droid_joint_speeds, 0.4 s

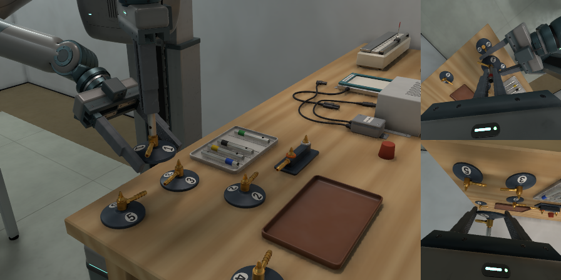R joints 79 -15 -100 80 -133 26 -141, 509 456 99, 15 85 -50, -98 17 0, 79. L joints -25 142 0 112 132 -49 162, 509 450 194, -1 0 -100, -58 -81 1, 12. Torso joints 657. Camera 1003 866 446, -76 -46 -45, -51 86 -1

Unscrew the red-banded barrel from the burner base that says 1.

[0.00, 0.00, 0.00, 0.00, 0.00, 0.00, 0.00, 0.46, -0.01, -0.08, 0.08, 0.00, -0.10, -0.09, -0.21, 0.82, 0.001]
